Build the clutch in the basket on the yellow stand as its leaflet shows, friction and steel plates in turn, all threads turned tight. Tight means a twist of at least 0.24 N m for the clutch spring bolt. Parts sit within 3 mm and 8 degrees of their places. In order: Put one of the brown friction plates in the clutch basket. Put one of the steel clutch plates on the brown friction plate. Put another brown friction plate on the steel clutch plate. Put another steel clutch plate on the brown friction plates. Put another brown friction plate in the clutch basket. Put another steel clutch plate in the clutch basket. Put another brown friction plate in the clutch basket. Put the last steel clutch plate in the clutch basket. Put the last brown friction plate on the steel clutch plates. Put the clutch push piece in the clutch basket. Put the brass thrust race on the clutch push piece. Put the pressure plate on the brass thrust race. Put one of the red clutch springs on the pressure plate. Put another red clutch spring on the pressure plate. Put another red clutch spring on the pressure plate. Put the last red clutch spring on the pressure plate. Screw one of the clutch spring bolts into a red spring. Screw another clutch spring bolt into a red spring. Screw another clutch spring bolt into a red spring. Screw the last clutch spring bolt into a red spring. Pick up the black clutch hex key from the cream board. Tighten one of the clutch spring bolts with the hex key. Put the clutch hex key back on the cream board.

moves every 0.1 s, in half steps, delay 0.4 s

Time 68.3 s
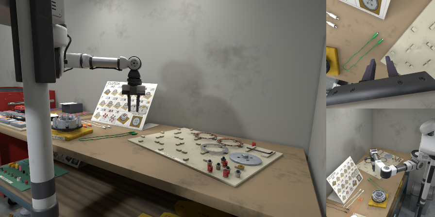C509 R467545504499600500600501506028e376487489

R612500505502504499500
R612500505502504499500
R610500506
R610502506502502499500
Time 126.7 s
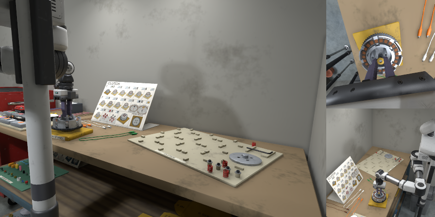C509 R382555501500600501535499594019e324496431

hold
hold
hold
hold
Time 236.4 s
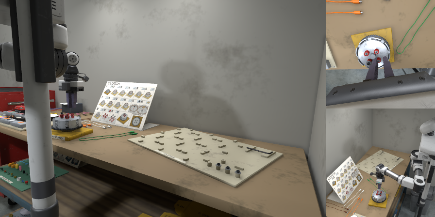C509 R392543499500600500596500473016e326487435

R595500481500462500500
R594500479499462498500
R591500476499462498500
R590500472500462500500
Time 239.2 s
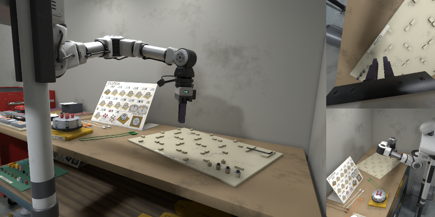C509 R521543438500600500487500599016e444470486

R563530439501464497500
R557546444501464497500
R544562457499464498500
R532570470499468498500
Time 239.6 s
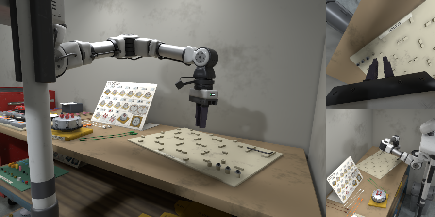C509 R537544423499600500460500592016e463471476

R516562484500478500500
R506546494500488500500
R500526500
hold
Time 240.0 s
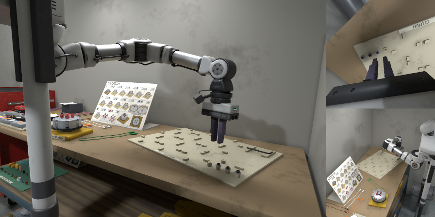C509 R548555413500600500437500577016e476476466

hold
hold
hold
R500514500499500498500
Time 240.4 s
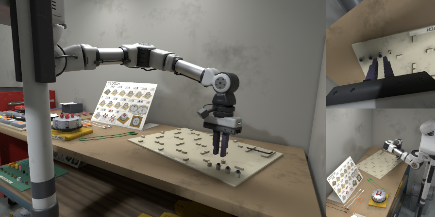C509 R549564411500600500431500572016e480482463

R500528500
R500532500
R499526498
R499520498499502498500
R500516500
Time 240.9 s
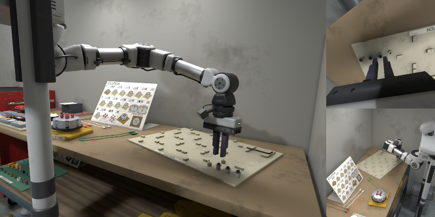C509 R549565411501600500431501572016e480482463

R501510502500500500500
hold
hold
R499500498500500500484
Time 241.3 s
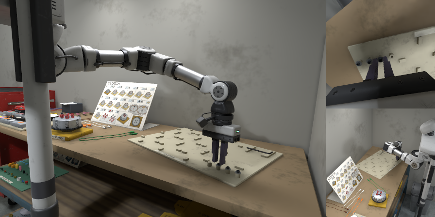C509 R549570411501600499431501572016e480485463

hold
R500500500
hold
hold
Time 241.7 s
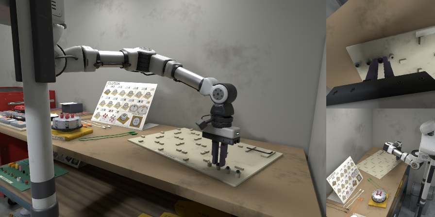C509 R549572411501600499431501572016e480486463

hold
hold
hold
R500490500
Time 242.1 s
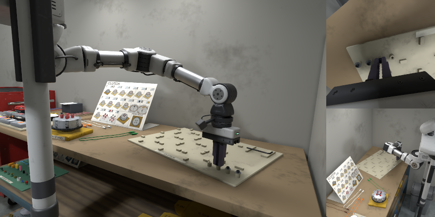C509 R549572411501600499431501572008e480486463

R500482500
R500474500
R498468501500498500500
R495448504500486500500
R488430508500474500500
R474420516500468500500
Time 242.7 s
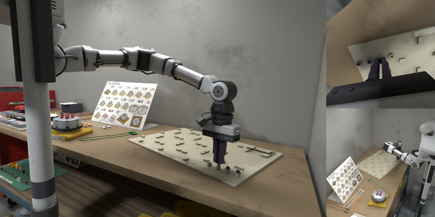C509 R549569411501600499431501572008e480485463

R460418525501464502500
R446428534501462502500
R435442544501460502500e434456542
R429458551500462500500e426470548
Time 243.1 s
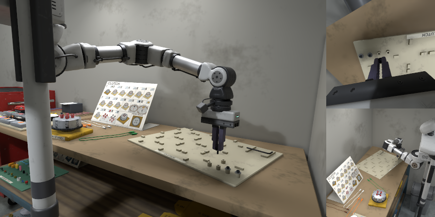C509 R547557412502600500422502563008e478478465

R424474555498462501500e420498556
R421488560499462503500e418504555
R422496562501462502500e414494545
R425500563501462502500e412488538
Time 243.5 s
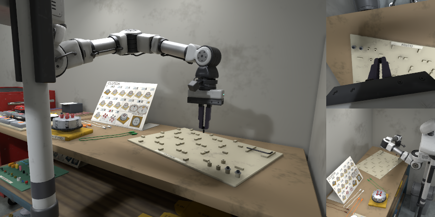C509 R537543419501600501409501541008e466467472

R425500563500462500500e407516542
R423500565500462500500e403522538
R423500565501462502500e401506527
R425500565499462503500
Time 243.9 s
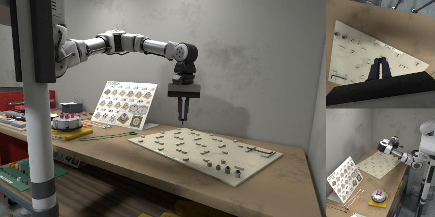C509 R518540433501600501401501510008e448465483

R427500564500462500500
R425500565500462500500
R423500565501462502500
R425500565499462503500
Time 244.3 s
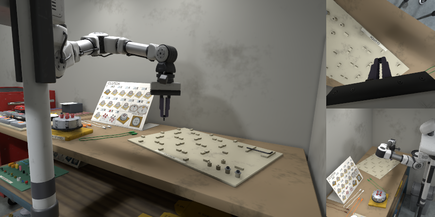C509 R503540446501600501401501485008e426467491

R425500565500462500500
R423500563500462500500e399500478
R423500563501462502500e404500475
R422500562501462502500e413500469
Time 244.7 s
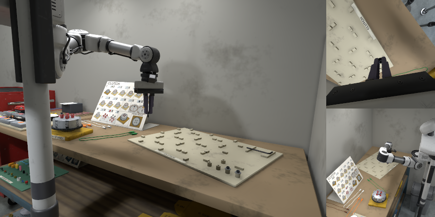C509 R485540461501600501411501454008e404465491

R421500560501462502500
R420500556500464500500
R418500555500462500500
R417500553501462502500
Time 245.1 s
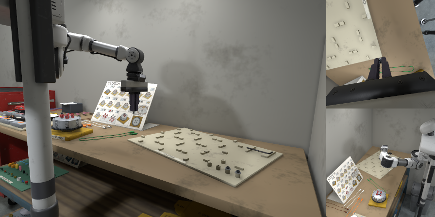C509 R468540475500600501428501430008e382465486

R414500552501462502500
R413500548500462500500
R412500544500462500500e441506447
R410500540501462502500
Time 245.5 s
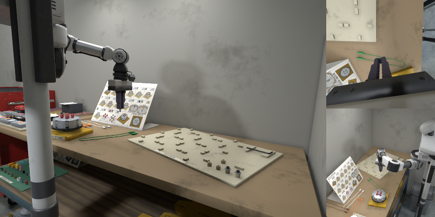C509 R452540486500600500448501415008e364464477

R407500537501462502500
R406500533500462500500
R406500527500462500500
R404500523500462500500
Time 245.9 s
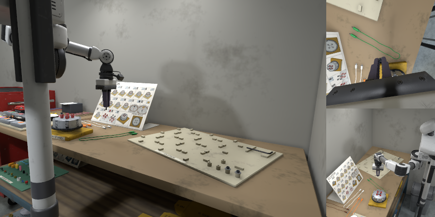C509 R430540497500600500478500403008e350464465

R403500520501462502500e465504444
R401500514501462502500
R403502509500464500500
R411506506500466500500
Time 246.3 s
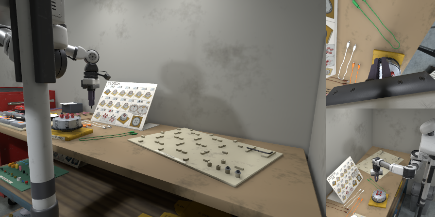C509 R410540504500600500506500400008e340464453

R425512503500470500500
R454520501500480500500
R480524498
R496516499499498503500
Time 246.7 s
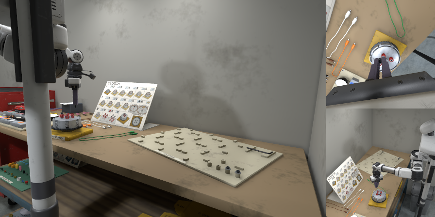C509 R388540506500600500534500406008e332465440

hold
R503500501500500500500
hold
hold
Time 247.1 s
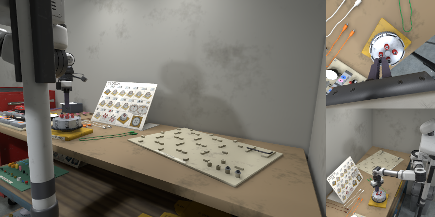C509 R380544506500600500545500411008e330466434

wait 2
R500504500
R500510500502500499500
R502512499
R502512499
R502516499
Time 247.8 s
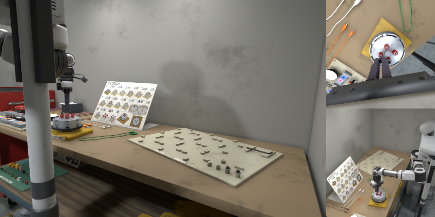C509 R380544506500600500545500411008e330466435

R500520500499508498500
R500514500499544498500
R500504500502584499500
R500500500503604501500
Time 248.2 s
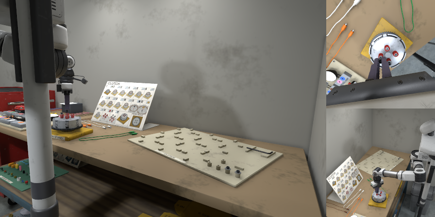C509 R380547506500600501545501411008e330467435

R500500500502608499500e493524498
R501500502502608499500
R501500502502608499500
R501500502503608501500
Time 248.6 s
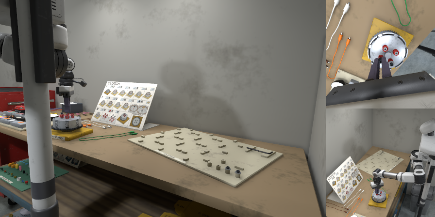C509 R380549506501600501515500401008e329470435

R501500504502608499500
R501500504502608499500e495522498
R501500504502608499500
R503500503502608499500
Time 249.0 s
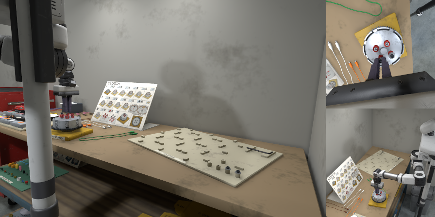C509 R380549506501600501439501421008e327474434

R504498505504608499500
R504498505503608497500
R504498505501608497500
R506498504502608499500
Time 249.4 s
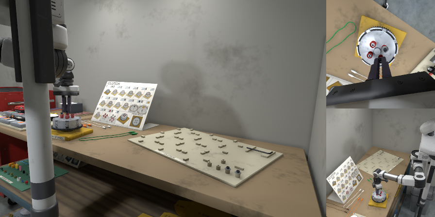C509 R380549506500600500401500490008e327478434

R506498504504608499500
R508498504501608497500
R507498502501608497500e499520503
R507498502501608497500
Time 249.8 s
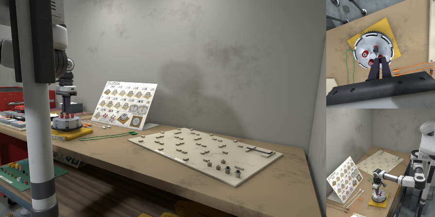C509 R380550506501600500424500564008e326481434

R507498502501608497500
R507498502501608497500
R506498500501608497500
R506498500501608497500
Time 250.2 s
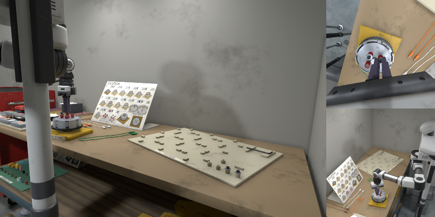C509 R379550506500600500483500599008e326483434

R506498500499608498500
R506498500499608498500
R506498498499608498500
R506498498502610499500
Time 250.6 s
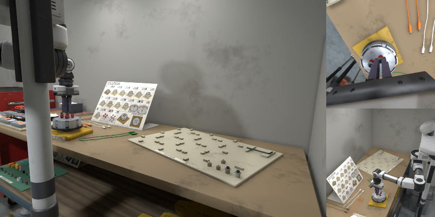C509 R379550506500600501567500574008e326485434

R506498498502602499510e501514502
R504498499499564498508
hold
hold
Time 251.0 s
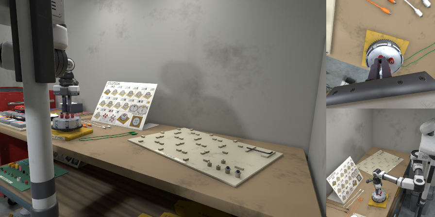C509 R380550507500600500599500513008e326487435

hold
R500500500500500500500
hold
hold
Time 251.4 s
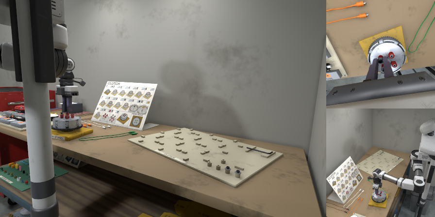C509 R380550506501600501589500455015e325488435

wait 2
R500500500500454500500
R500500500500408500500
R500500500498392501500
R500500500498390501500
R500500500500390500500
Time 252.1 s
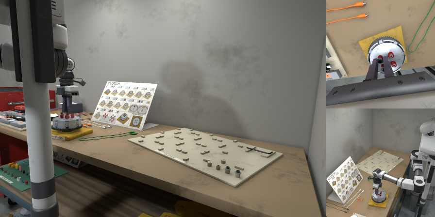C509 R380549506501600501591499459016e325488435

R500500500500390500500
R500500500499390498500
R500500500499390498500
R500500500500390500500
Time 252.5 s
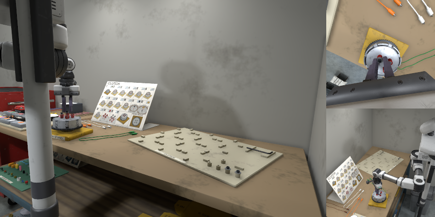C509 R380549506501600500593499537016e326486435

R500500500498390501500e500496500
R500500500498390501500
R500500500500390500500
R500500500500390500500
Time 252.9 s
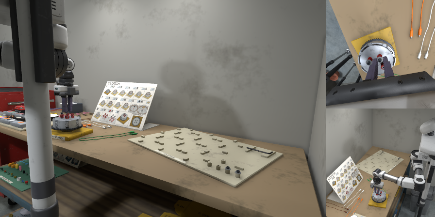C509 R380549506501600501536499593016e326485434

R500500500499390498500
R500500500500392500500
R498500501500392500500
R500500500500390500500
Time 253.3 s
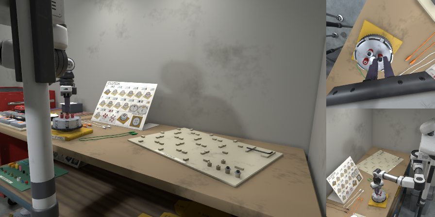C509 R380549506501600501456500590016e326483434

R500500500499390498500
R500500500497390499500e503490501
R500500500498390501500
R500500500500390500500
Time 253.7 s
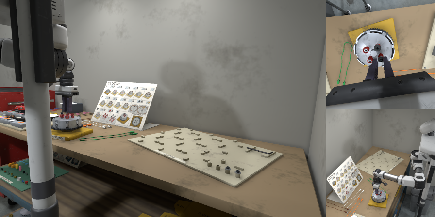C509 R380549507501600501404501529016e326480434

R500498500500390500500
R499498498498390501500e503488501
R500500500498390501500
R500502500500390500500
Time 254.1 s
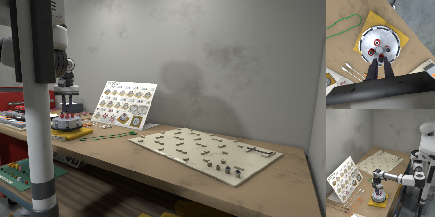C509 R380550506501600501409501459016e327477434

R500500500500390500500
R500500500500390500500
R500500500500398500500
R500500500499436498500
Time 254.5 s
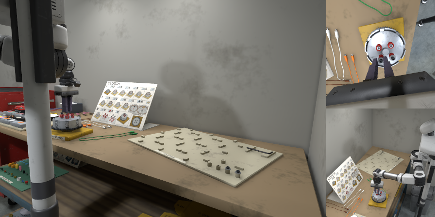C509 R380549506500600501478501402016e328474435

hold
R498500501500496500500
R500500500500500500484
hold
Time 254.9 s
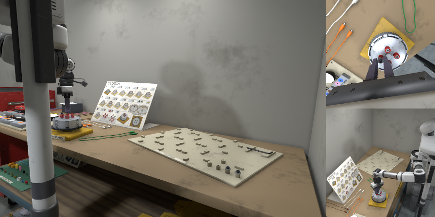C509 R380549506500600501551501414016e329469435

hold
hold
hold
hold
R499500498498508501500
